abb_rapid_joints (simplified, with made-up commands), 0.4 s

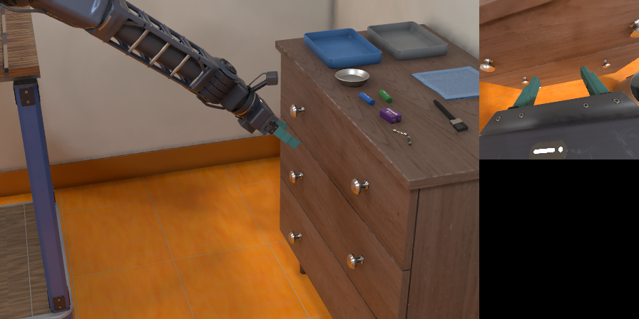R joints -35 80 50 87 37 -17 83, 454 800 105, 0 73 -68, 100 0 0, 79. Camera 1996 275 907, -85 23 -47, 27 96 -2
MoveAbsJ [-34.6,79.7,49.7,86.9,37.2,-17.4,83.1], v10, fine, tool0;
g_MoveTo 79.3;

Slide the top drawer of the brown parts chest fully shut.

MoveAbsJ [-31.6,78.5,51.1,91.3,35.8,-18.7,83.3], v80, fine, tool0;
g_MoveTo 110.0;
